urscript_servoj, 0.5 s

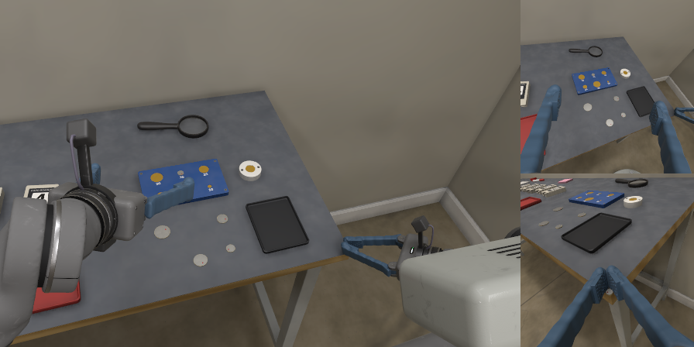R joints 4 72 -47 129 -16 -12 -106, 440 -188 18, 68 64 -37, 69 -73 0, 0. L joints 42 68 -7 143 -128 93 7, 452 235 344, 71 -42 -56, -49 -87 5, 124. Camera -3 270 854, 61 -30 -73, -34 -93 10
servoj([0.0715, 1.2597, -0.8128, 2.2450, -0.2850, -0.2141, -1.8529]) # right
rq_move(255) # right
servoj([0.7400, 1.1954, -0.1184, 2.5000, -2.2299, 1.6237, 0.1257]) # left
rq_move(0) # left

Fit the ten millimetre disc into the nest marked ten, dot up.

servoj([0.0668, 1.2680, -0.8088, 2.2506, -0.2876, -0.2172, -1.8494]) # right
rq_move(222) # right
servoj([0.7412, 1.1951, -0.1195, 2.5001, -2.2304, 1.6242, 0.1260]) # left
